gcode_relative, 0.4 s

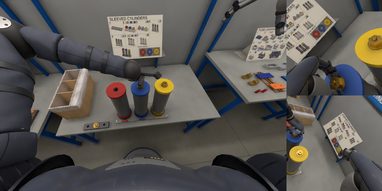R 501 -359 1369, -1 0 -100, 71 70 0, 96, tips 15 -32 111, 21 124 112, 4 125 112, -12 126 109, -30 121 88. L 503 17 1072, 0 1 -100, -99 14 0, 27, tips 16 -27 124, 24 -68 125, 6 -69 125, -10 -40 62, -21 -39 56. Base. Head 0 55. Camera 122 0 1505, 57 0 -82, 0 -100 0

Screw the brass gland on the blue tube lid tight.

T2 G91 G1 X-1.6 Y0.2 Z-0.8 A0.1 B0.3 C-35.6 S11.3
T2 M100 (thumb) -0.2 -1.4 -0.7
T2 M100 (index) -0.2 1.8 -0.8
T2 M100 (middle) 0.0 1.0 -0.1
T2 M100 (ring) 0.1 0.1 -2.6
T2 M100 (little) -0.5 -0.3 -2.5
